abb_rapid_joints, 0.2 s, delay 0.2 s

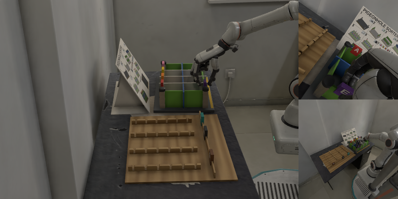R joints 26 -13 129 27 40 -66, 514 -110 130, 5 2 -100, 99 9 5, 29, tips 21 41 177, 34 91 178, 9 91 178, -14 57 88, -31 56 80. Torso joints 336. Base. Camera 462 1778 941, 16 -89 -43, -99 -16 -3
MoveAbsJ [25.6,-12.7,129.0,26.9,39.9,-66.4], vmax, fine, tool0;
g_MoveTo 29.3;
Set_thumb [21.4,40.9,176.7];
Set_index [33.8,91.4,177.8];
Set_middle [9.4,91.5,178.2];
Set_ring [-14.1,57.3,88.3];
Set_little [-31.0,56.5,80.3];
Set_torso [336.3];
Set_base [0.0,0.0,0.0];

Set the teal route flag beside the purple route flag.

MoveAbsJ [25.7,-13.5,128.2,25.2,41.5,-65.3], vmax, fine, tool0;
g_MoveTo 29.1;
Set_thumb [21.5,40.2,176.7];
Set_index [33.8,91.6,177.8];
Set_middle [9.4,91.0,178.2];
Set_ring [-14.1,57.4,93.7];
Set_little [-30.0,56.4,83.2];
Set_base [-0.1,0.0,0.0];
